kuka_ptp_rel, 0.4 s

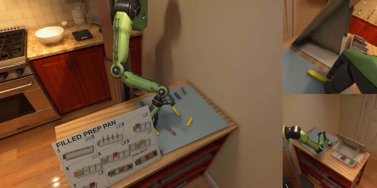R joints 1 37 83 -97 126, 366 -527 23, 17 -12 -98, -59 -80 0, 1, tips 15 33 125, 16 56 126, 6 44 74, -10 40 66. Torso joints 804. Base. Camera 515 -1067 830, -27 67 -69, 93 36 -1

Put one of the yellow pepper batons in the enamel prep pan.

PTP_REL {A1 -0.56, A2 0.93, A3 2.96, A4 -2.44, A5 0.29}
GRIP(0.4)
SET_thumb({thumb_x 0.3, thumb_y 2.4, thumb_z -0.3})
SET_index({index_x 0.4, index_y -1.7, index_z -0.6})
SET_middle({middle_x 0.0, middle_y 0.1, middle_z -3.7})
SET_ring({ring_x 0.0, ring_y 0.1, ring_z -2.7})
